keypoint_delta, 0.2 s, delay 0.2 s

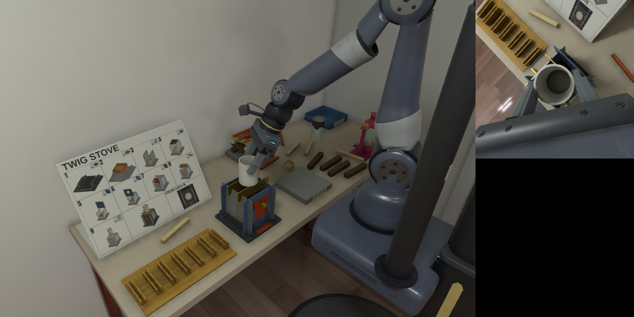R 28 538 813, -45 89 -9, -21 0 98, 56. Base. Camera 748, 0 54 84, 100 1 0

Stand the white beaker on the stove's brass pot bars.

R500502500504499481496499518
